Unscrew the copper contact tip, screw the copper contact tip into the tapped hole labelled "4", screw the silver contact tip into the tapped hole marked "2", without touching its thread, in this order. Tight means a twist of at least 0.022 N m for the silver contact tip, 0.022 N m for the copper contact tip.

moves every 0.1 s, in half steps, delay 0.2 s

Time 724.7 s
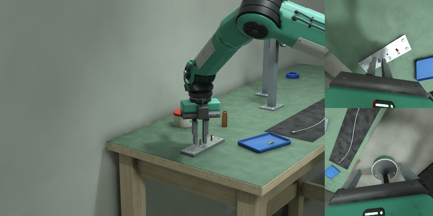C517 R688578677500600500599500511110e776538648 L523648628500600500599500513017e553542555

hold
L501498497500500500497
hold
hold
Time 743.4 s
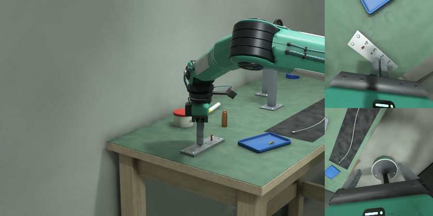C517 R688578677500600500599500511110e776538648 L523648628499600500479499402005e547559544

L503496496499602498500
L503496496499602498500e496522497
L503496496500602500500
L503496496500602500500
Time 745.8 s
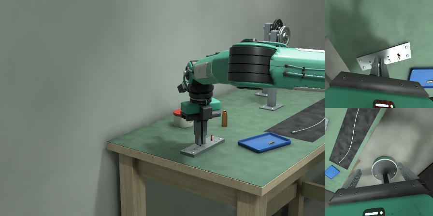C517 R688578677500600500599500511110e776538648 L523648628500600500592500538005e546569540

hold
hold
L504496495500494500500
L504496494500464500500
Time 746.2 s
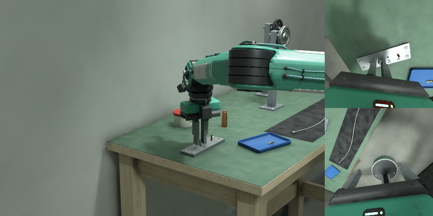C517 R688578677500600500599500511110e776538648 L523648628500600500592500538014e545571540

L502496495501430502500
L503498496501410502500
L503498496500402500500
L503498496500398500500
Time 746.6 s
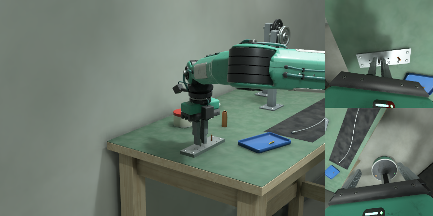C517 R688578677500600500599500511110e776538648 L523648628500600500579500562014e546570540

L503496496501396502500e499504503
L503496496499398503500e500498504
L503496496498398501500
L503498496500396500500
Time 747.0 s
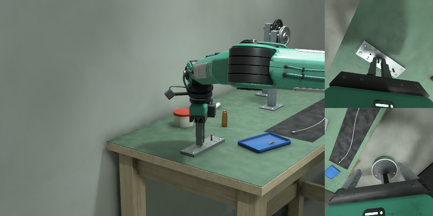C517 R688578677500600500599500511110e776538648 L523648628500600500514500599014e546569540

L503498496501398502500
L503496496501398502500e501496502
L504496494501398502500
L504496495500398500500
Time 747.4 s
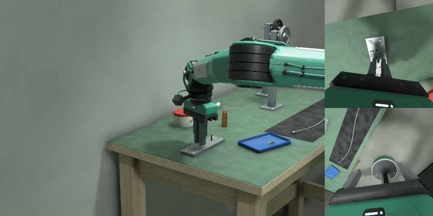C517 R688578677500600500599500511110e776538648 L523648628500600500440500580014e546569541

L503496496500398500500e500498504
L500498496500398500500
L503496496501398502500
L504496495501396502500e501492506
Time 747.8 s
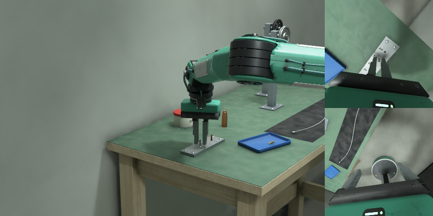C517 R688578677500600500599500511110e776538648 L523648628500600500401500514014e546566541

L503496496500396500500
L503496496500398500500e501492511
L503498496501398502500
L503496496501398502500e503484510
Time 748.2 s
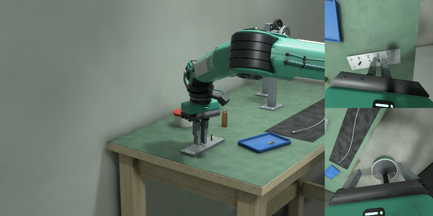C517 R688578677500600500599500511110e776538648 L523648628500600500420499440014e546563542

L501496497500398500500
L503496496500398500500e504484512
L503496496501396502500
L504496498501396502500e505478515
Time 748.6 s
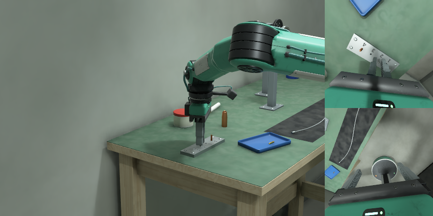C517 R688578677500600500599500511110e776538648 L523648628500600499485499401014e547559544

L503498496501398502500
L501496497500398500500
L501496497500398500500e508476521
L501496497501398502500
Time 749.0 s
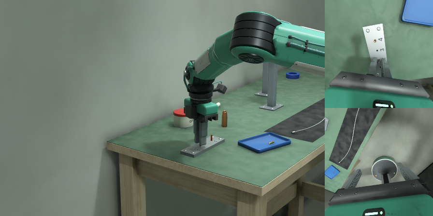C517 R688578677500600500599500511110e776538648 L523648628499600500559500420014e548554546

L504496498501402502500
L504496498501426502500
L503498496500454500500
L503498496500478500500
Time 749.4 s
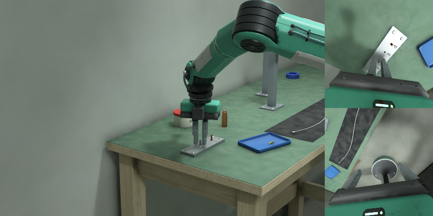C517 R688578677500600500599500511110e776538648 L523648628500600500599500483014e550548550

hold
hold
L502496499500500500495
hold
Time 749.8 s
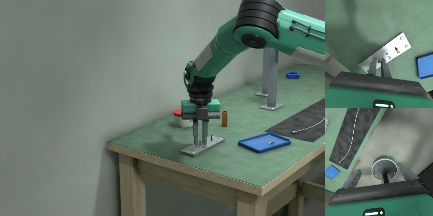C517 R688578677500600500599500511110e776538648 L523648628500600500600500505014e551547551

L501496497500500500497
L503496496
hold
hold
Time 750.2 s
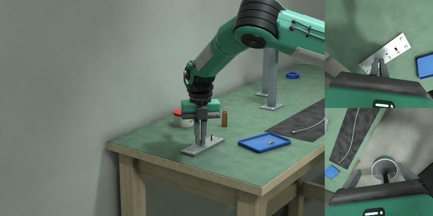C517 R688578677500600500599500511110e776538648 L523648628500600499600500505005e551547551

L503496496500538500497e496510500
L503496496500574500500
L503496496500592500500
L503496496500598500504e489532488
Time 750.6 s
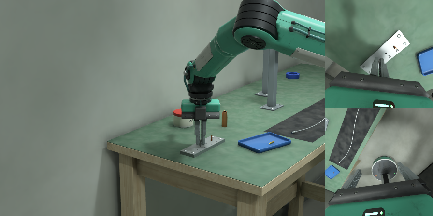C517 R688578677500600500599500511110e776538648 L523648628500600499599500485005e551547551

L503496496501600497500
L501496497499602498500e492530493
L501496497500602500500
L503496496500604500500
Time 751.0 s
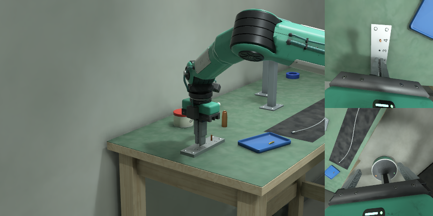C517 R688578677500600500599500511110e776538648 L523648628500600500563500422005e548553546

L503496496500602500500e494526492
L501496497499602498500
L501496497499602498500e495524496
L501496497502602499500
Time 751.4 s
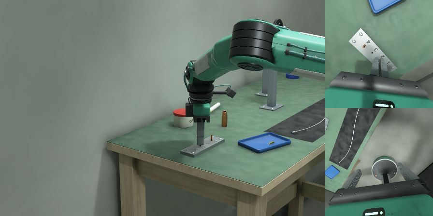C517 R688578677500600500599500511110e776538648 L523648628499600500489500401005e547558544

L503496496502602499500
L503496496500604500500e496520497
L503496496500602500500
L503496496500602500500
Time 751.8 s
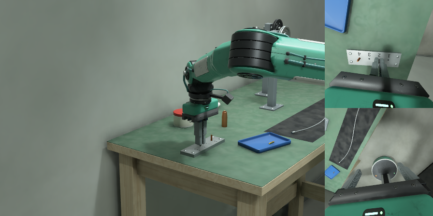C517 R688578677500600500599500511110e776538648 L523648628500600500422500437005e546563542

L503496496500602500500e496522497
L503496496500602500500e497518499
L503496496500602500500
L503496496500602500500e497518499
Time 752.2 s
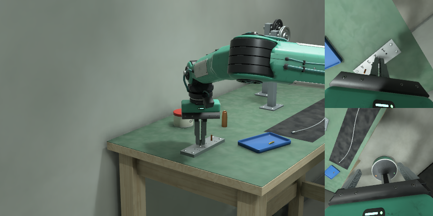C517 R688578677500600500599500511110e776538648 L523648628500600500401500510005e546566541

L503496496500604500500
L504496498500604500500e498514501
L504496498500602500500
L503496496500602500500
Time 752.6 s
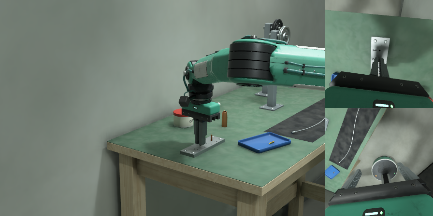C517 R688578677500600500599500511110e776538648 L523648628500600500437500577005e546568540

L503496496502604499500
L503496496500604500500
L503496496500602500500e498516501
L504496498499602498500
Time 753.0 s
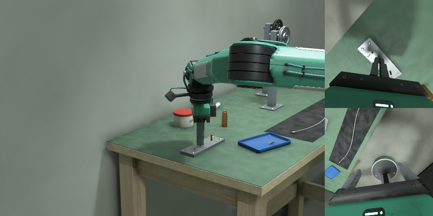C517 R688578677500600500599500511110e776538648 L523648628500600500510500599005e546569540

L504496498500602500500
L504496498502598499500
L503496496502576499500
L503496496500546500500e499506503
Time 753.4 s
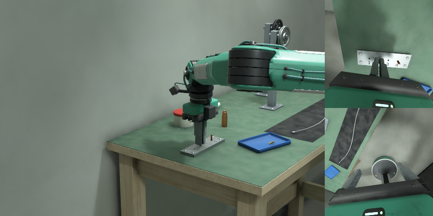C517 R688578677500600500599500511110e776538648 L523648628499600500577501564005e545571540

L503496496500520500500
L503496496500506500500
hold
hold
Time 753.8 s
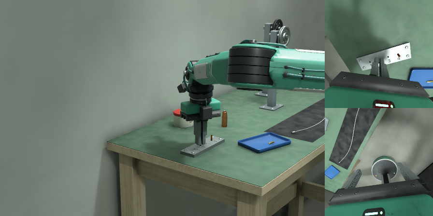C517 R688578677500600500599500511110e776538648 L523648628500600500592500538005e546570540

L504496498500500500510
L504496498500500500509
L503496496
hold
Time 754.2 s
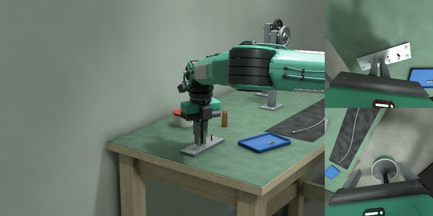C517 R688578677500600500599500511110e776538648 L523648628500600500592500538014e545571540

L503496496500480500500
L503496496500446500500
L502498495501420502500
L503498496501406502500
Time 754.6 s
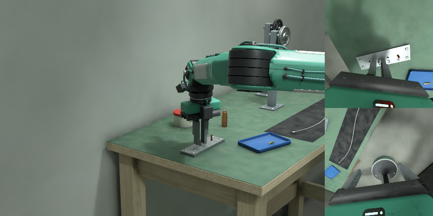C517 R688578677500600500599500511110e776538648 L523648628500600499587500549014e545571540

L503496496501400502500e499506503
L503498496500398500500
L503496496500396500500e500500504
L503498496501398502500
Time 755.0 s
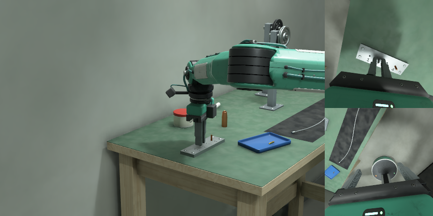C517 R688578677500600500599500511110e776538648 L523648628499600500533500594014e546570540

L503496496501398502500
L504496495500398500500
L502496495500398500500
L502498495500396500500
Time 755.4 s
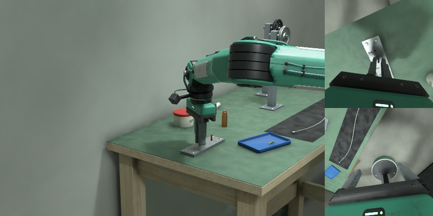C517 R688578677500600500599500511110e776538648 L523648628500600500457500590014e546568540

L503498496501398502500e499502503
L503496496499400503500e499500507
L503496496500398500500
L503498496500398500500e501496506
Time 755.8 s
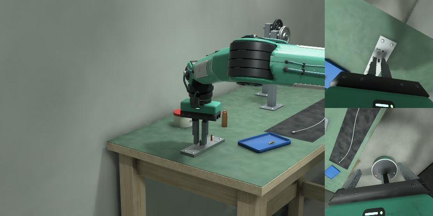C517 R688578677500600500599500511110e776538648 L523648628499600500406499534014e546567541

L503496496500398500500
L503496496500398500500
L503496496501398502500e501492506
L503498496501396502500
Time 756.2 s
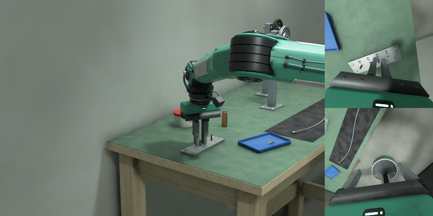C517 R688578677500600500599500511110e776538648 L523648628500600500409500458014e546565542

L503496496500398500500e502488508
L503496496500398500500
L503496496501398502500
L503498496501396502500e504484512
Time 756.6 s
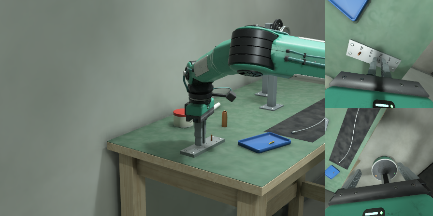C517 R688578677500600500599500511110e776538648 L523648628500600500465500406014e547562543

L503498496501396502500
L503496496500398500500
L503496496500398500500e505480518
L501496497501398502500
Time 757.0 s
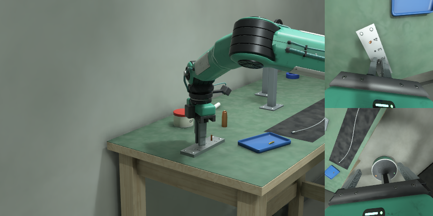C517 R688578677500600500599500511110e776538648 L523648628500600500542500409014e548557545

L501498497501398502500
L504498498500398500500e507478523
L504496498500414500500
L501496497501442502500
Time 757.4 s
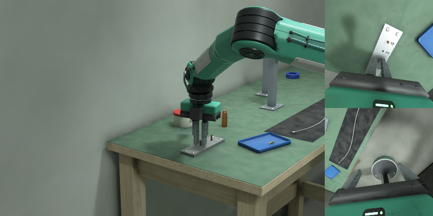C517 R688578677500600500599500511110e776538648 L523648628500600500594500465014e549552547

L501498497501466502500
hold
hold
hold
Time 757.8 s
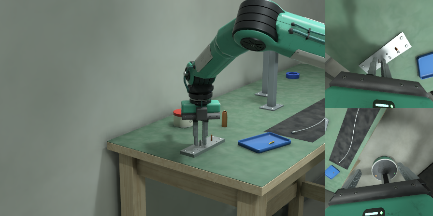C517 R688578677500600500599500511110e776538648 L523649628500600500600500504014e550548550

L503496496500500500495
hold
L504496498500500500497
hold
hold
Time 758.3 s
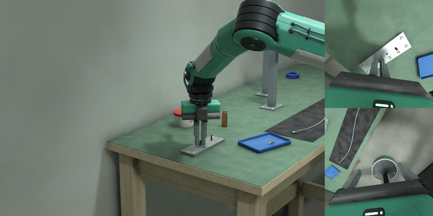C517 R688578677500600500599500511110e776538648 L523648628500600500600500504008e550548550

hold
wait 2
L502496499500536500500
L502496499500574500500
L502496499502592499500e491528487
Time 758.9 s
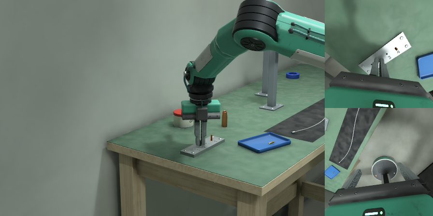C517 R688578677500600500599500511110e776538648 L523648628500600499600500500005e550548550

L502496499502600499500
L504496498502602499500
L504496498499602498500e492530488
L504496498499602498500
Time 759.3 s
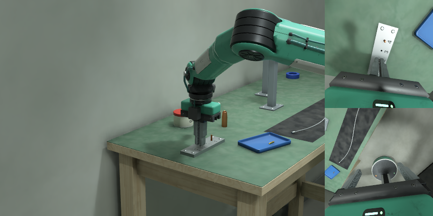C517 R688578677500600500599500511110e776538648 L523648628499600500576500435005e549553547

L504496498501604497500e494528492
L504496498502604499500
L504496498500602500500
L504496498499602498500e495524496
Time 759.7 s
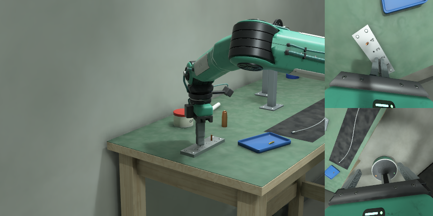C517 R688578677500600500599500511110e776538648 L523648628500600500508500400005e547559544

L503496496501602497500
L503496496502604499500
L503496496500602500500e496522497
L503496496500602500500
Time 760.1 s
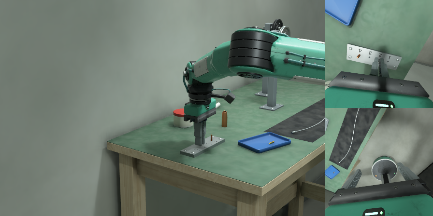C517 R688578677500600500599500511110e776538648 L523648628500600500435500424005e546563542

L503496496500604500500e497518499
L503496496500602500500
L503496496500602500500
L503496496500602500500e497518499
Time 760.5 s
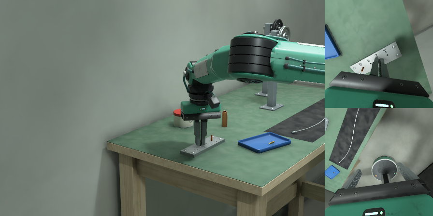C517 R688578677500600500599500511110e776538648 L523649628500600500400500492005e546565541

L503496496500602500500
L503496496500602500500
L501496497500602500500e498516501
L501496497500602500500
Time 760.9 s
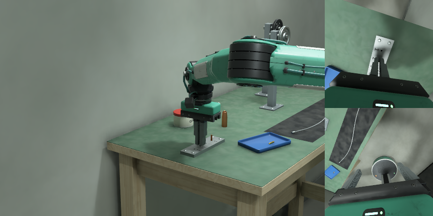C517 R688578677500600500599500511110e776538648 L523649628500600500423500564005e546568541

L501496497501602502500
L501496497501604502500
L501496497500602500500
L501496497500602500500
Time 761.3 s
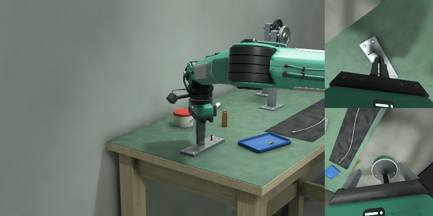C517 R688578677500600500599500511110e776538648 L523649628500600500491500600005e546569540

L501496497502602499500e500502500
L501496497502602499500
L502496499501596502500
L502496499501574502500
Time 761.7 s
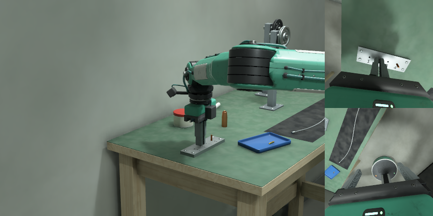C517 R688578677500600500599500511110e776538648 L523649628500600499564500577005e545570540

L502496499502546499500
L502494499502522499500
hold
hold
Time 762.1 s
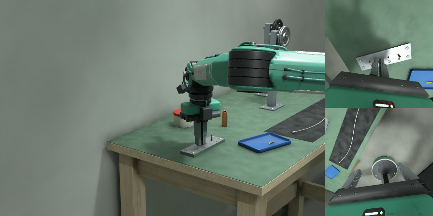C517 R688578677500600500599500511110e776538648 L523649628500600499592500539005e545571540

L503496496500500500500
hold
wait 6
L503496496500500500510
L503496496500500500509
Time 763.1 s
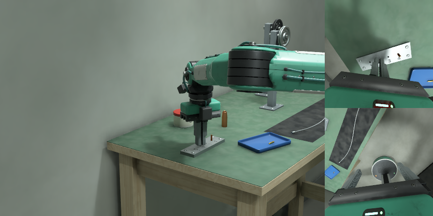C517 R688578677500600500599500511110e776538648 L523649628500600499593500538005e545571540

hold
L503498496501476502500
L501496497501440502500
L502496499501412502500
